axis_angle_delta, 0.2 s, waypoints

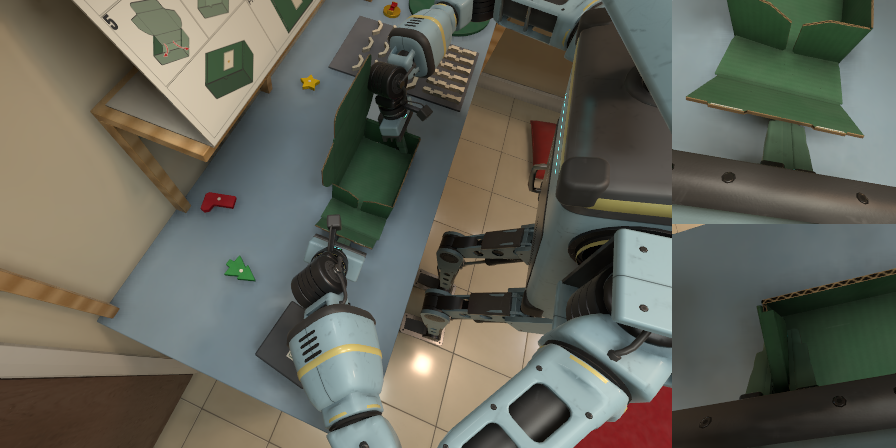R 374 -158 19, -43 0 -90, 2 100 -1, 9. L 420 177 51, -1 -70 -71, -100 0 1, 0. Base. Camera 369 444 726, 12 -40 -91, -93 -38 5

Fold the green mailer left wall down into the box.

right position: -0.3 0.2 -0.7; rotation: 0.20 0.98 -0.01 3.3; gripper: 0.7
left position: -4.2 -3.2 0.8; rotation: -0.03 -0.71 -0.70 16.5
base: 0.0 -0.1 0.0
